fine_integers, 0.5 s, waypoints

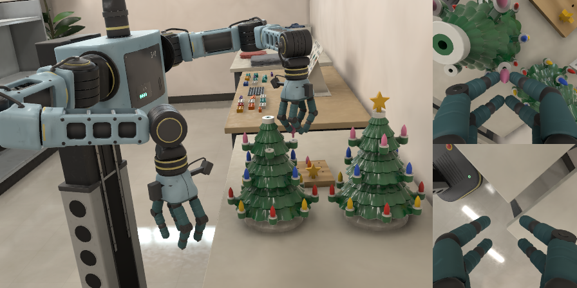R 344 -365 963, 0 0 -100, 87 -50 0, 38, tips 18 -27 131, 19 27 131, -19 27 131, -19 -27 131. L 502 82 1036, 0 0 -100, 57 82 0, 9, tips 19 12 131, 19 -13 131, -19 -8 129, -19 8 129. Base. Camera 690 -1040 1406, -33 88 -33, 94 32 -9
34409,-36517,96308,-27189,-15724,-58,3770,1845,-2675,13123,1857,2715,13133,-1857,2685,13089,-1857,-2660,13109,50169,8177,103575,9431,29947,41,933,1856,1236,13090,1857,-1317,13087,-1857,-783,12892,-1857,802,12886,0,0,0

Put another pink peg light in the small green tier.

34412,-36516,96306,-27197,-15728,-47,3781,1845,-2734,13046,1857,2705,13139,-1857,2705,13089,-1857,-2628,13117,50211,8151,101517,9435,29951,41,0,1856,356,12751,1857,247,12411,-1857,39,12505,-1857,-20,12498,11,12,-1
